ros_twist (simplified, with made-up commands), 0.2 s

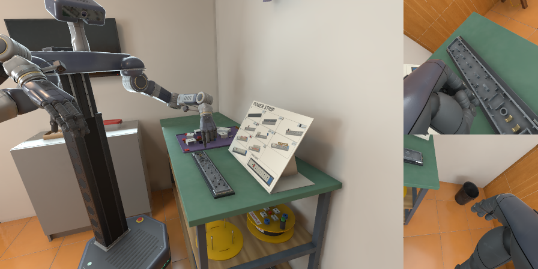R 322 -260 313, 0 0 -100, 98 17 0, 96, tips 15 -12 123, 21 106 124, 4 106 125, -13 107 122, -28 104 102. L 450 255 89, 0 -3 -100, -57 82 -3, 0, tips 21 -44 80, 17 -48 125, 6 -43 74, -10 -40 66, -23 -39 59. Base. Camera 911 -516 454, -50 80 -33, 86 51 -6

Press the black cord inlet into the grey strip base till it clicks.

right_twist: {linear: {x: 0.000, y: 0.000, z: 0.000}, angular: {x: 0.00, y: 0.00, z: 0.00}}
right_gripper: {position: 0.096}
right_thumb: {thumb_x: 0.000, thumb_y: 0.000, thumb_z: 0.000}
right_index: {index_x: 0.000, index_y: 0.000, index_z: 0.000}
right_middle: {middle_x: 0.000, middle_y: 0.000, middle_z: 0.000}
right_ring: {ring_x: 0.000, ring_y: 0.000, ring_z: 0.000}
right_little: {little_x: 0.000, little_y: 0.000, little_z: 0.000}
left_twist: {linear: {x: -0.042, y: 0.053, z: 0.004}, angular: {x: -0.01, y: -0.04, z: 0.71}}
left_gripper: {position: 0.000}
left_thumb: {thumb_x: 0.000, thumb_y: 0.000, thumb_z: 0.000}
left_index: {index_x: 0.000, index_y: 0.000, index_z: 0.000}
left_middle: {middle_x: 0.000, middle_y: 0.000, middle_z: 0.000}
left_ring: {ring_x: 0.000, ring_y: 0.000, ring_z: 0.000}
left_little: {little_x: 0.000, little_y: 0.000, little_z: 0.000}
cmd_vel: {linear: {x: 0.000, y: 0.000}, angular: {z: 0.00}}
